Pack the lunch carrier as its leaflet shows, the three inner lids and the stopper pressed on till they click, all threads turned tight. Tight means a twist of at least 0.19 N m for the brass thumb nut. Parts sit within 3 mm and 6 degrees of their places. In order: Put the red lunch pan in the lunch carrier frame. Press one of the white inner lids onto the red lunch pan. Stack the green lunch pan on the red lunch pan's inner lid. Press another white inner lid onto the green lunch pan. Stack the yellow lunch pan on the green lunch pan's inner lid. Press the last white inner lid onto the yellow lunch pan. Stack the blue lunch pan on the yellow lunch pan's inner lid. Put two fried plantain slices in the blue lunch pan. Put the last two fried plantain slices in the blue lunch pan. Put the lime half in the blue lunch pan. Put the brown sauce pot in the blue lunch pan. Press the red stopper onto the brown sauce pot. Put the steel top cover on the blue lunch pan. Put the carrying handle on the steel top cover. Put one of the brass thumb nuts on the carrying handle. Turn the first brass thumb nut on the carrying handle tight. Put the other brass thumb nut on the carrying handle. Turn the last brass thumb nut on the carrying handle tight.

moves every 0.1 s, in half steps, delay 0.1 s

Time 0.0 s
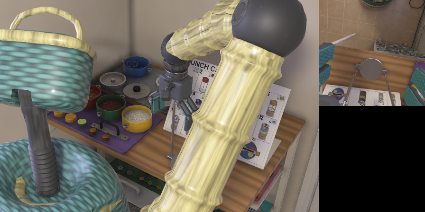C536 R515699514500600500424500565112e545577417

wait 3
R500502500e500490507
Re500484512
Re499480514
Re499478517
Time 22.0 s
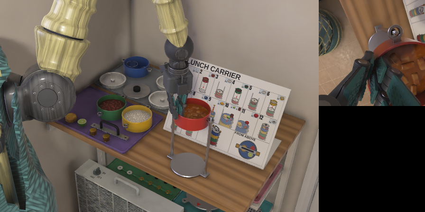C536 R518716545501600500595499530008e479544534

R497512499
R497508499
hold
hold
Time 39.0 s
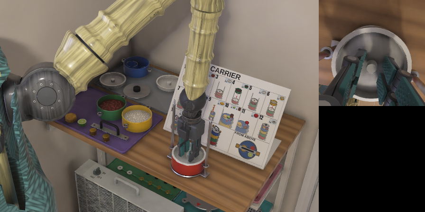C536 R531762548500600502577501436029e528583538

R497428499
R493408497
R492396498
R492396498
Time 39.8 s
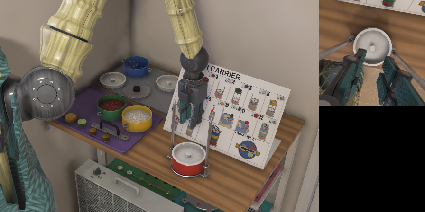C536 R530723548501600502577500436029e487555548

R483406522498478501500
R463420536498462501500
R441444549498446501500
R428470559500434500506
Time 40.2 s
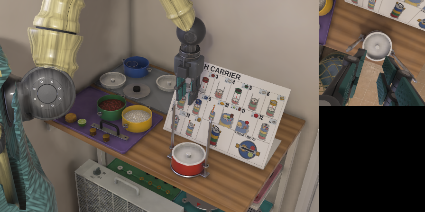C536 R525704554501600502589500454029e460546549

R427496565500430500500
R430512566498428501510
R429524568498428501500e501496495
R426530568500428500508
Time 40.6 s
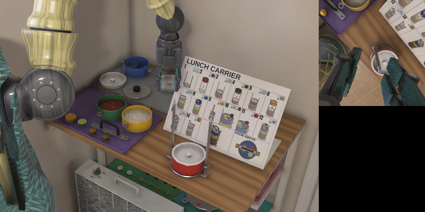C536 R509704568500600500600500506044e450542547

R425534566501430502500
R427538565501430502507
R427546565502428499500
R426550568502428499508
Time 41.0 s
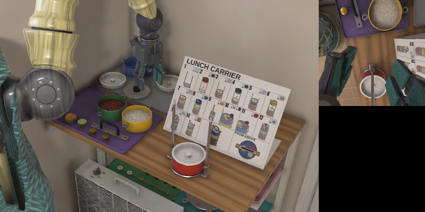C536 R492713584500600500579500561059e452546552

R426552568501430502500
R425554566501430502508
R425556566501428502500
R426558568501428502504
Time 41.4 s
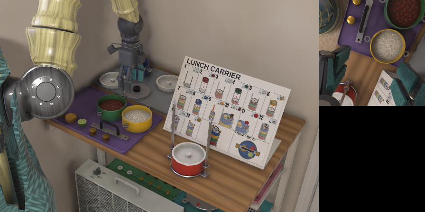C536 R478723597500600499543501590076e452552560

R426562568503430501500
R427562565503430501500
R434558558501436502500
R444550550503446501500
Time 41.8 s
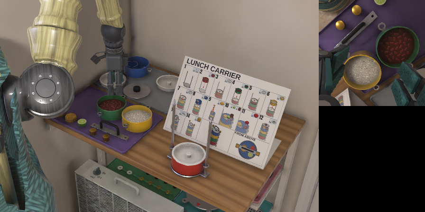C536 R461738613500600499486501599080e448566576

R458538539503460501500
R473526525503474501500
R487514513501486502500
hold
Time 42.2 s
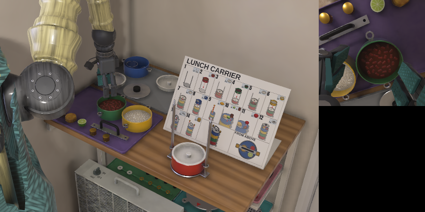C536 R454744619500600500464500593080e447572581

hold
hold
R510514489500506500475
R521532480500512500460
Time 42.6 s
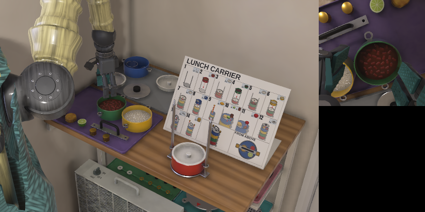C536 R455744619499600500464500593080e447572581

R530548475500516500460
R531556477502516499460
R522556482502510499476
R511550491500506500500
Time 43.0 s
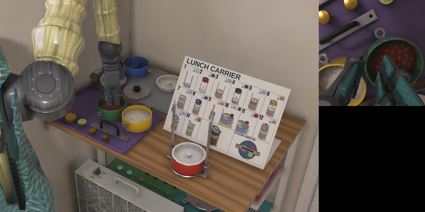C536 R461755614500600500475500597019e452578586

R502548496
R502544499500498500500
R505530501500486500500
R509514504502476499500
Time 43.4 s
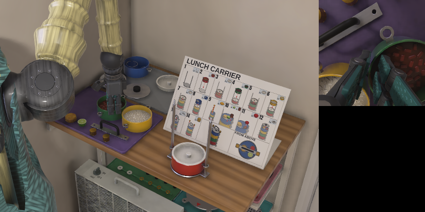C536 R462765613500600500474500597016e456588592

R508504502502482499500
hold
hold
R499500498500500500484
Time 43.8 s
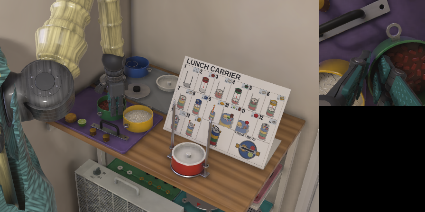C536 R463766613500600500465500594016e457590592

hold
hold
hold
hold
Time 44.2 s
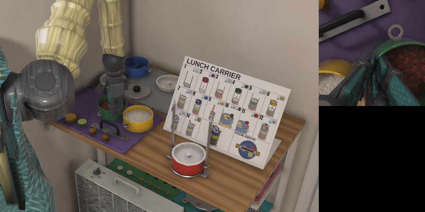C536 R463766613500600500465500594008e458590592

hold
R500478500
R499454498
R501424495500504500500
R507400489502508499500e500418442
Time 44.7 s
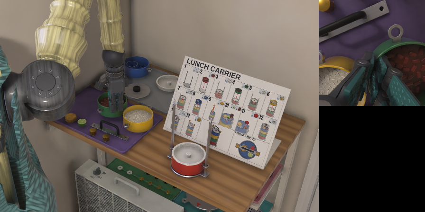C536 R463760613500600499465501594008e457586590

R521388476502518499500e510406427
R534386463503528501500e508406416
R544390453501534502500e508410412
R550394447500540500500e506414408
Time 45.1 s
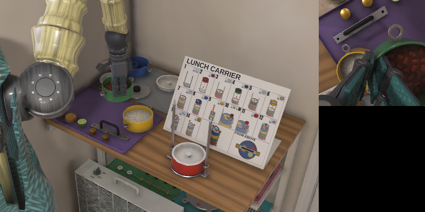C536 R470734606500600500484500599008e457562570

R555400439500544500500e503422407
R559406434502548499500e497430406
R562410432502550499500e491436407
R564414429500552500500e484442412
